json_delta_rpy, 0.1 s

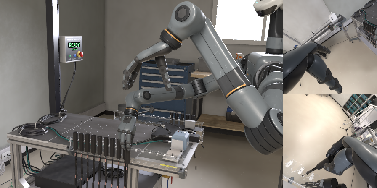R 614 33 62, 0 1 -100, 12 99 1, 18, tips 16 28 123, 25 62 125, 6 62 124, -14 43 56. L 462 393 414, 0 0 -100, -100 0 0, 96, tips 17 13 122, 29 -106 123, 6 -107 125, -18 -107 121. Base. Camera 299 1212 570, 21 -95 -21, -97 -22 3

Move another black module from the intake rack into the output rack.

{"right": {"grip": 0.02}}
